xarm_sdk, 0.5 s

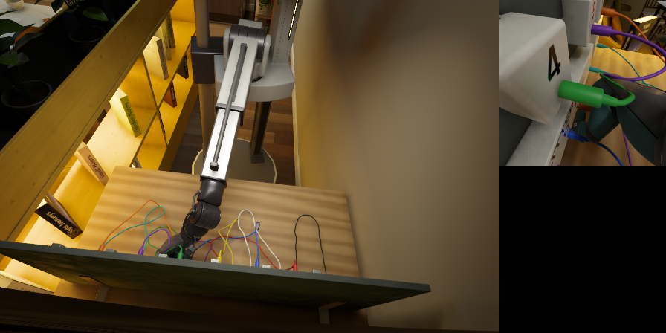R 799 -293 50, 55 2 -84, -25 -95 -19, 0, tips 18 33 104, 18 62 104, 7 34 81, -8 31 77, -18 31 68. Base. Camera 1011 -161 899, -57 15 -81, 12 99 9
arm.set_servo_cartesian([798.9, -292.8, 50.5, -167.5, -30.9, -21.5])
arm.set_gripper_position(0)
arm.move_thumb(17.7, 33.0, 103.9)
arm.move_index(18.5, 61.5, 103.6)
arm.move_middle(6.8, 34.1, 81.1)
arm.move_ring(-8.5, 30.8, 76.6)
arm.move_little(-17.9, 31.5, 68.5)
base.move(0.0, 0.0, 0.0)

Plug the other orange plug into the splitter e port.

arm.set_servo_cartesian([798.0, -292.2, 48.2, -167.1, -30.6, -21.2])
arm.set_gripper_position(53)
arm.move_thumb(18.0, 30.9, 104.5)
arm.move_index(17.8, 66.6, 105.4)
arm.move_middle(5.9, 36.7, 87.0)
arm.move_ring(-8.3, 31.3, 77.4)
arm.move_little(-17.4, 32.0, 69.7)
